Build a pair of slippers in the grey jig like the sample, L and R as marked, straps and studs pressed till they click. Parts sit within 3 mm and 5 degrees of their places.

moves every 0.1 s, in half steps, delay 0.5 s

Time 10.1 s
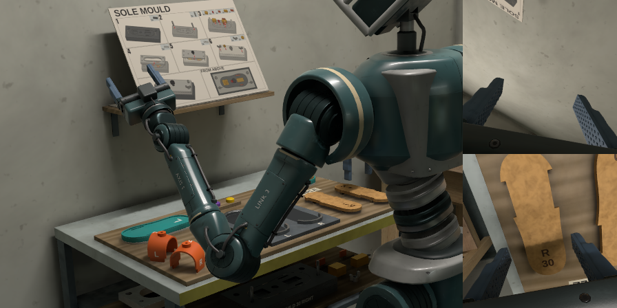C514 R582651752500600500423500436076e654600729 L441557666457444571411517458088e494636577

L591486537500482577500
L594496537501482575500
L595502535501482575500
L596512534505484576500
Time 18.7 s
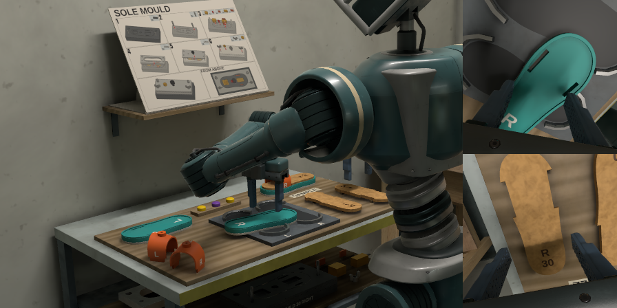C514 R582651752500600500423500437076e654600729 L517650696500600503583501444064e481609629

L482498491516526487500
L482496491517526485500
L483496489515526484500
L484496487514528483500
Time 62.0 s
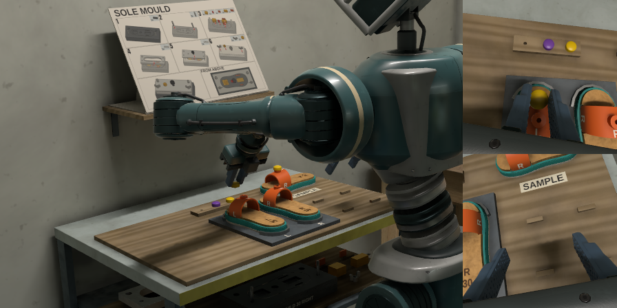C514 R565638729463582545578500563080e656586733 L500637708474581552588498548022e467577623

L501502498
hold
L501504498
L500504500
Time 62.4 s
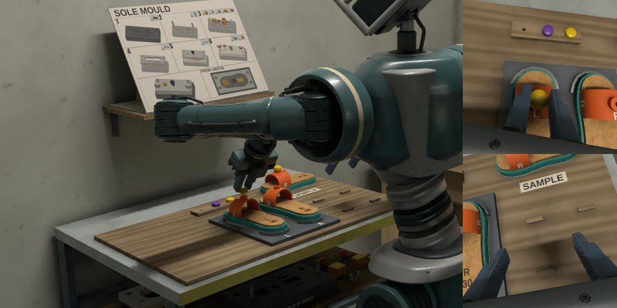C514 R565638729464582545578500563080e656586733 L504639705474582551588498548022e467578623

L500506500
L500508500
L500508500
L500506500
L500504500
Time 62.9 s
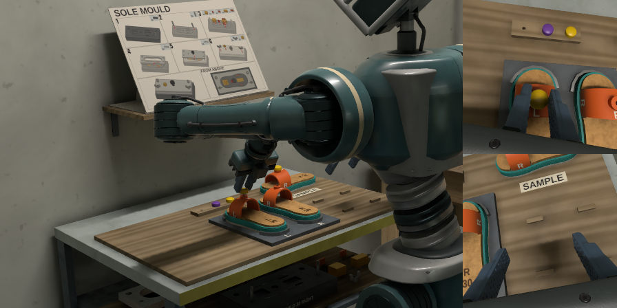C514 R565638729464582545578500563080e656586733 L504640705474582551588498548022e467578623

hold
hold
L500514500497500497500
L500526500
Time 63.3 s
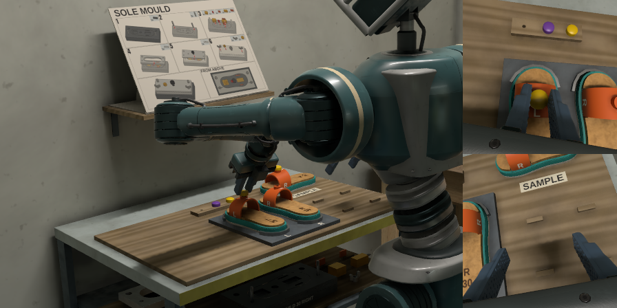C514 R565638729464582545578500563080e656586733 L504641705474582551588498548022e467579623

L501536498494500498500
L500544497493500497500
L501544498
L501542498
L501530498495500496500
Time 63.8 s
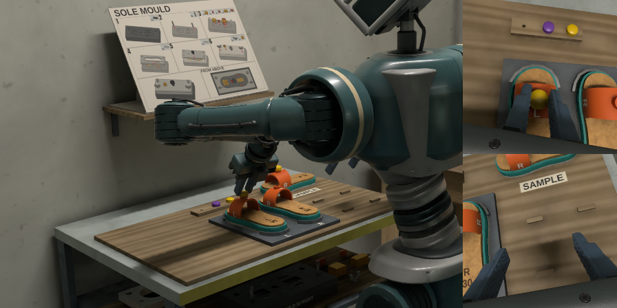C514 R565638729463582545578500563080e656586733 L504642705474582551588498548022e467580623

L501518498
L501504498497502497500
L500494500498500499500
L500492500500500500500
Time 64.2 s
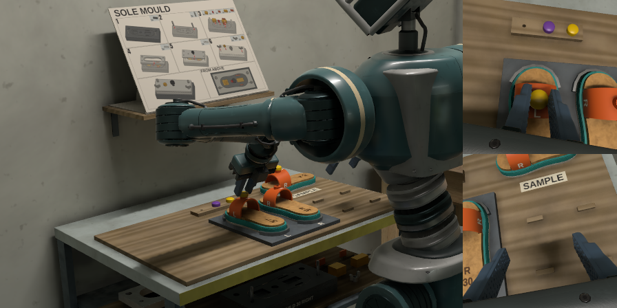C514 R566637728463581545578500563080e655586733 L504642705473581552588498548022e467580623

L500492500e498490499
Le498492499
hold
hold
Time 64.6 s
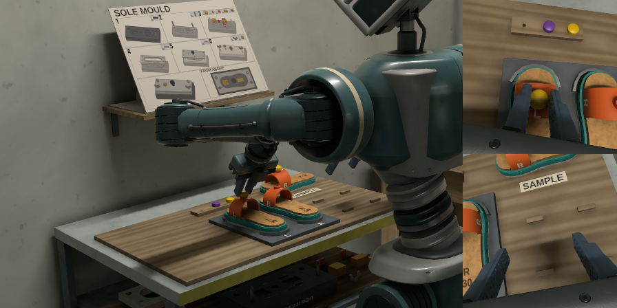C514 R565638729464582545578500563080e656586733 L504642705474582551588498548022e467580623

hold
L500502500
L500504500
L500506500
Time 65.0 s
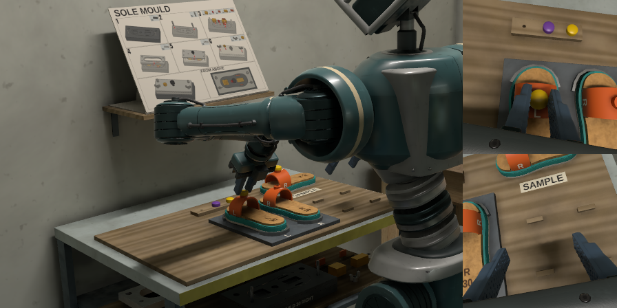C514 R565637729463582545578500563080e656586733 L504641705474582551588498548022e467579623

L500504500500500500515
hold
hold
hold
L502498501
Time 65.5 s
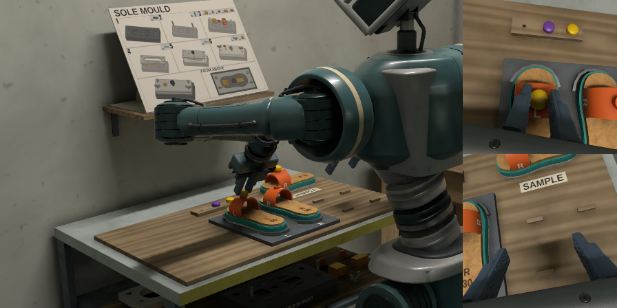C514 R565638729464582545578500563080e656586733 L504642705474582551588498548022e467579623

L499486507
L496476517
L490486548500502500500
L483504579502506501500e521500540
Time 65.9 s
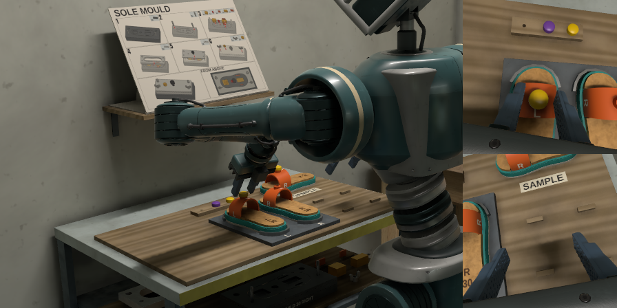C514 R565638729464582545578500563080e655586733 L504642705474582551588498548037e467580623

L478520598503508500500e530510549
L477528602503508500500e536514554
L479532599502508501500
L481532590503506503500
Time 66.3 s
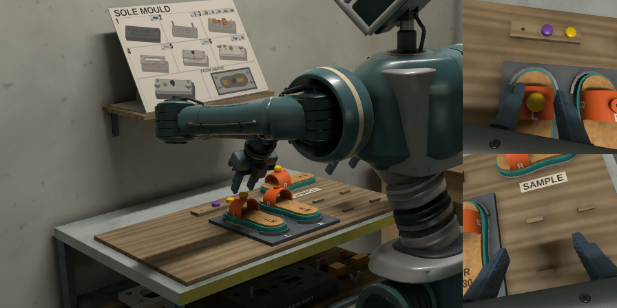C514 R565638729464582545578500563080e655586733 L503640707474582551588498548037e467578624

L486524571504506501500
L491516547
L495508522
hold
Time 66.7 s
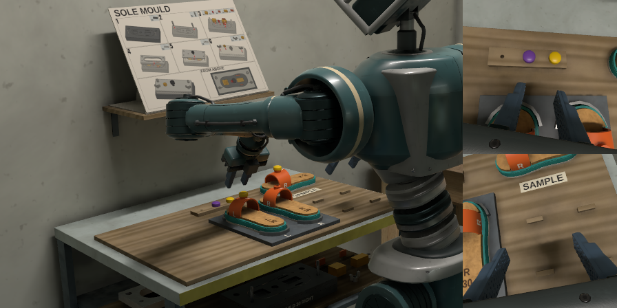C514 R565638729464582545578500563080e655586733 L500642726476581553590498544037e473580634

hold
hold
hold
hold
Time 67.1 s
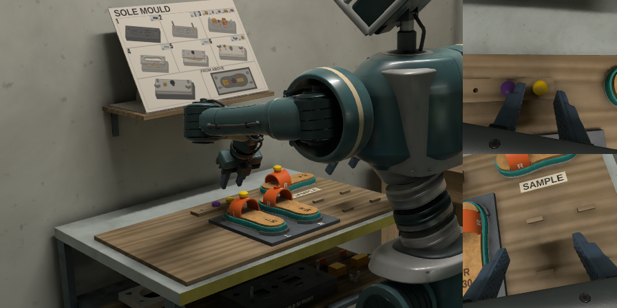C514 R565638729464582545578500563080e655586733 L497648741478580555592498540037e481584643

hold
L500502500
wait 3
L500512503
L499524507
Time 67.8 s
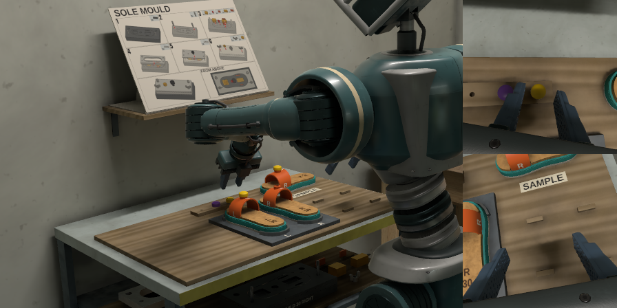C514 R565638729464582545578500563080e656586733 L497648742478580556592498540037e482585643

L497538513498502499500
L495544516
L496538515
L498526509
L499512504
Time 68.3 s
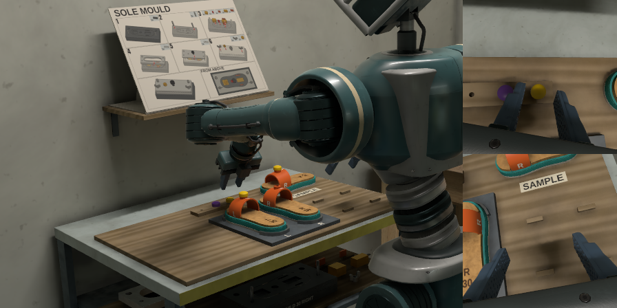C514 R565638729464582545578500563080e656586733 L497649742478580556592498540037e482585643

hold
hold
hold
L500500500500500500477
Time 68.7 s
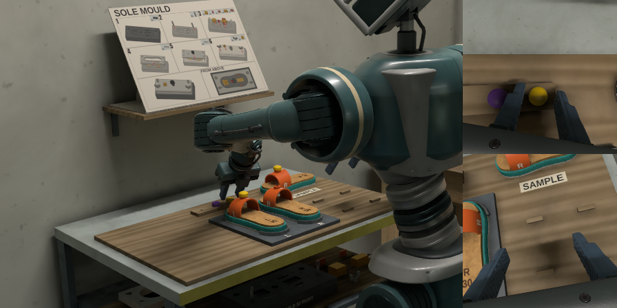C514 R565638729464582545578500563080e656586733 L496657746479581555592497539037e486590646

hold
hold
hold
hold
hold
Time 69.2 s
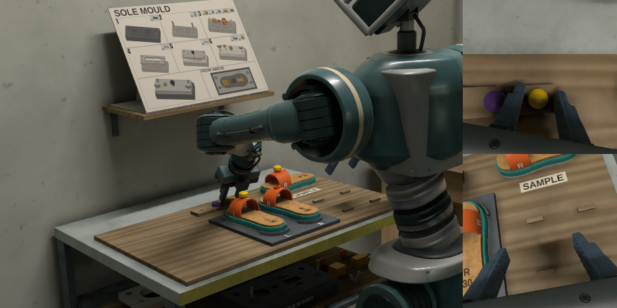C514 R565638729464582545578500563080e656586733 L496659746479580555592497539037e487591646

L500498500
L500484500
L504468498
L523454485
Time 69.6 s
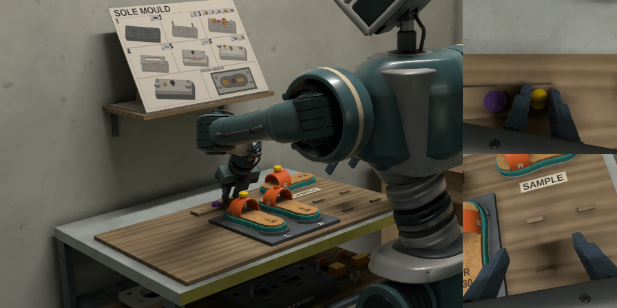C514 R565638729464582545578500563080e656586733 L496659746479580555592497539022e487591646

L546448468
L564450456e479464488
L574456449500498500500
L578460445
L580462446
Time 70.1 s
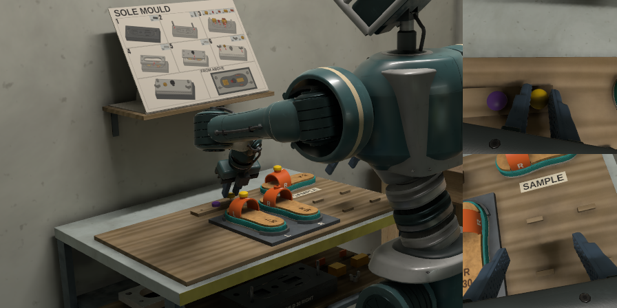C514 R565638729464582545578500563080e656586733 L497654745479580555592497539022e486589646

L570468451
L561478459500498500500
L544496471
L527508483500500500500
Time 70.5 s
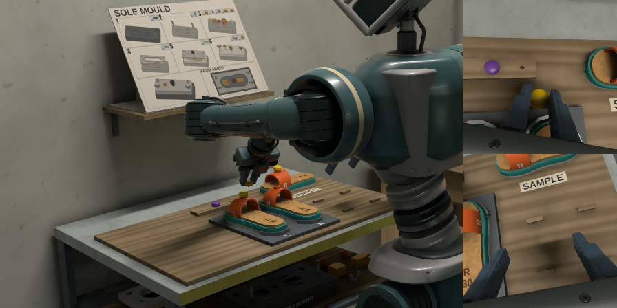C514 R565638729464582545578500563080e656586733 L508645737478580556592497540022e481583643

L512510492
hold
hold
hold
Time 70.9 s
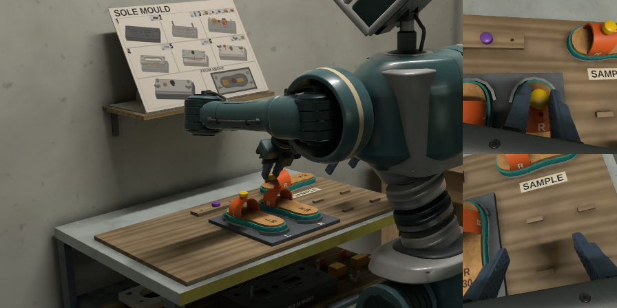C514 R565638729464582545578500563080e656586733 L524638725478580555591497541022e481580643

L501504498
L504506495e500498500
L504506495e500498500
L501504498e500500500
L500508500e502502501
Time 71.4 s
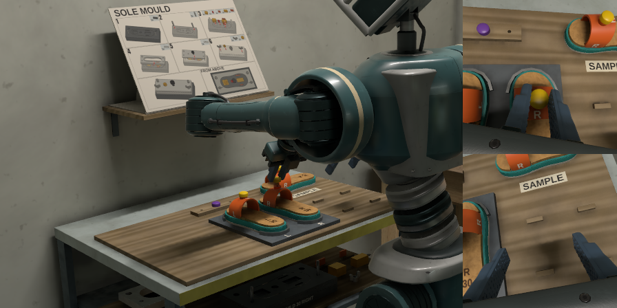C514 R565638729464582545578500563080e656586733 L527639723478580555591497540022e482581644

L500508500
L500508500
L500506500
L500504500
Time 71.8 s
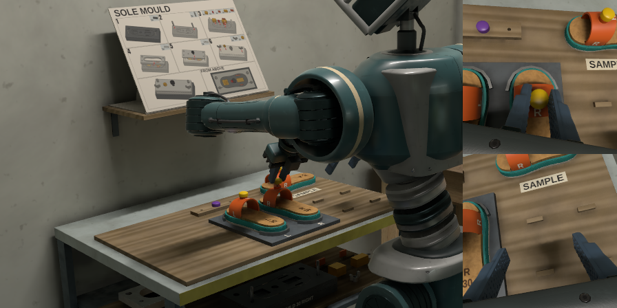C514 R565638729464582545578500563080e655586733 L527640723478580555591497540022e482581644

hold
hold
L500514500496500499500
L500526500
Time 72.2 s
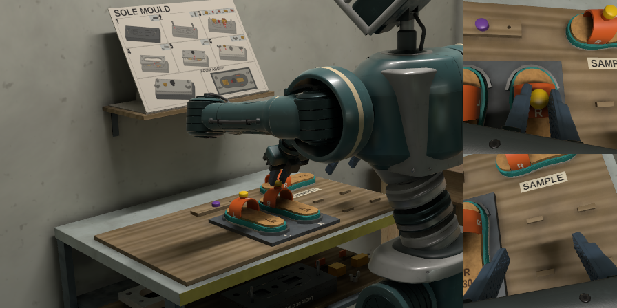C514 R565638729464582545578500563080e655586733 L527642723478580555591497540022e482581644

L501536498494500498500
L501542498493500497500
L501544498
L501540498
L501524498496502499500
L501508498498500499500
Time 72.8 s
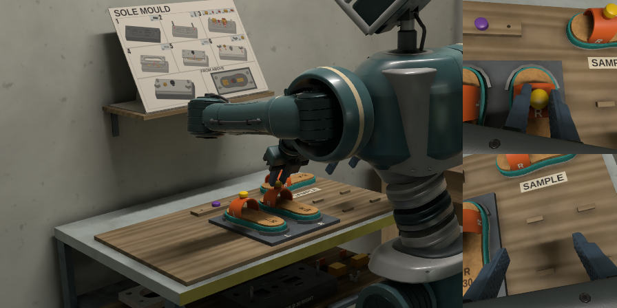C514 R565637729463581545578500563080e655586733 L527642723478580555591498541022e483582645

L501494498498500499500
L501484498500500500500
L500482500
hold
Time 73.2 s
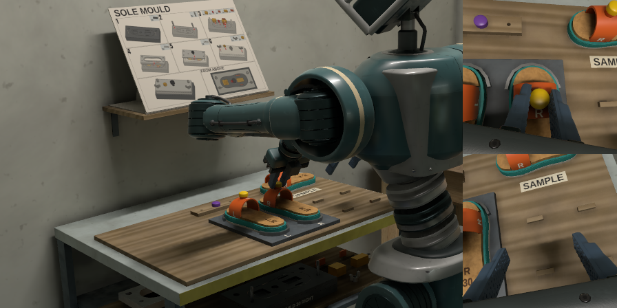C514 R565638729463581545578500563080e655586733 L527644723478581554591498541023e483583645

hold
hold
hold
L500502500498500499500
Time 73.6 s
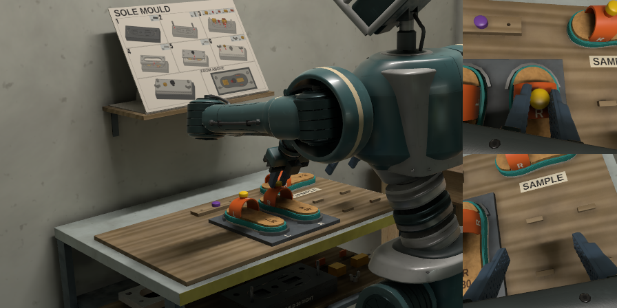C514 R565638729464582545578500563080e656586733 L527643723478581554591498540022e483582645

L499506502
L499510502
L500512500
L501510498
L501506498500500500515
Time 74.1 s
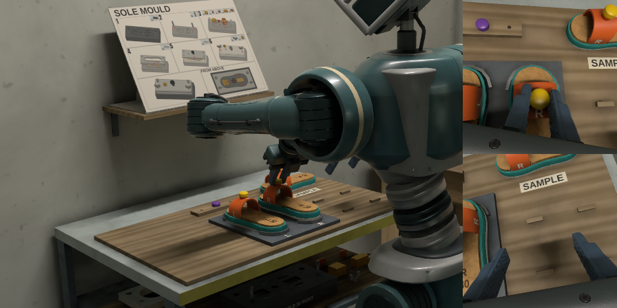C514 R565638729464582545578500563080e656586733 L527642723478581555591498541022e482582644

hold
L500502500
hold
L500498500
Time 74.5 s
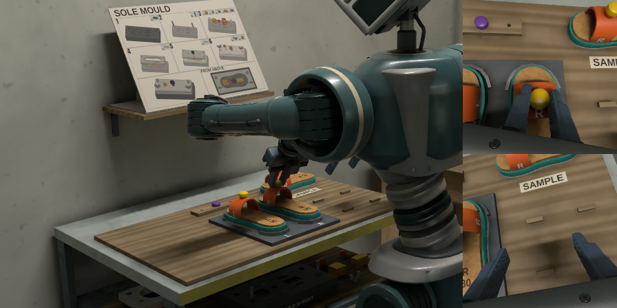C514 R565638729464582545578500563080e655586733 L527643723478581554591498541022e483583644

L498484499
L499466494500500500540
L504440483500498500540e488462493
L507418469500498500539e485446490
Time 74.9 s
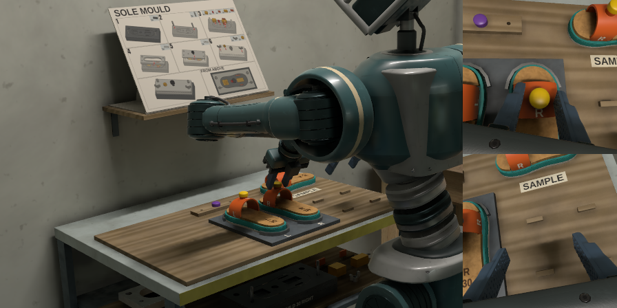C514 R565638729464582545578500563080e655586733 L527644723478581554591498540037e483583644

L508410458
L509416453
L507436462
L504460475
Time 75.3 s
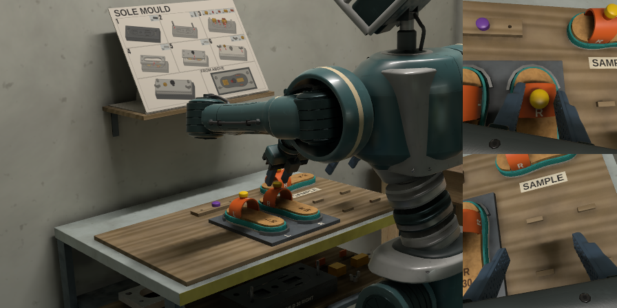C514 R565638729464582545578500563080e655586733 L527641722478581554591498540041e482581644

L503480490
hold
L500500500
hold
